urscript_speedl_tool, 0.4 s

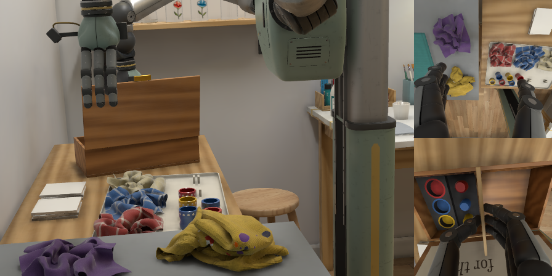R -246 363 1992, 5 100 3, 93 -6 35, 0, tips 0 -10 144, 23 8 146, 0 8 146, -23 8 146. L -206 180 1255, 1 100 0, -5 0 100, 126, tips 0 76 145, 23 -74 147, 0 -74 147, -23 -74 147. Base. Camera 511, -1 22 98, 100 5 0

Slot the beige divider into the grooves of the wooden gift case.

speedl(in_tool([0.002, -0.002, 0.023, 0.00, 0.00, 0.00]), a=5) # right
rq_move(255) # right
set_thumb([0.000, 0.000, 0.000]) # right
set_index([0.000, 0.000, 0.000]) # right
set_middle([0.000, 0.000, 0.000]) # right
set_ring([0.000, 0.000, 0.000]) # right
speedl(in_tool([0.000, 0.000, 0.000, 0.00, 0.00, 0.00]), a=5) # left
rq_move(0) # left
set_thumb([0.000, 0.000, 0.000]) # left
set_index([0.000, 0.000, 0.000]) # left
set_middle([0.000, 0.000, 0.000]) # left
set_ring([0.000, 0.000, 0.000]) # left
set_base([0.000, 0.000, 0.000])
